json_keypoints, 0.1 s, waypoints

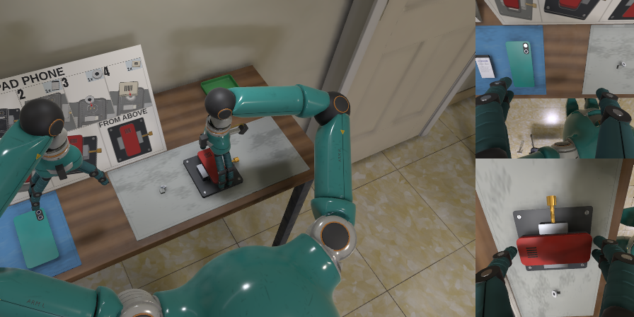R 443 -85 42, 0 0 -100, -100 -5 0, 119, tips 0 -69 145, 12 67 147, -12 67 147. L 417 277 158, 0 0 -100, 0 -100 0, 126, tips 0 75 145, 12 -74 147, -12 -74 147. Base. Camera -165 240 1001, 50 -33 -80, -42 -90 10
{"right": {"points": [443.6, -85.6, 162.0, 513.1, -81.8, 42.0, 373.8, -88.9, 42.1], "thumb": [0.0, -69.1, 145.4], "index": [11.5, 67.5, 146.8], "middle": [-11.5, 67.5, 146.8]}, "left": {"points": [416.9, 277.5, 278.2, 416.8, 204.4, 158.2, 416.8, 350.5, 158.2], "thumb": [0.0, 75.1, 145.4], "index": [11.5, -74.0, 146.6], "middle": [-11.5, -74.0, 146.6]}, "base": [0.0, 0.0, 0.000]}

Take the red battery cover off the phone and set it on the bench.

{"right": {"points": [443.3, -86.3, 161.1, 512.4, -82.4, 41.2, 374.5, -88.3, 41.0], "thumb": [0.0, -67.1, 145.4], "index": [11.5, 65.5, 146.7], "middle": [-11.5, 65.5, 146.7]}, "left": {"points": [417.2, 276.8, 278.4, 417.1, 203.8, 158.4, 417.1, 349.9, 158.4]}, "base": [0.1, 0.0, 0.000]}
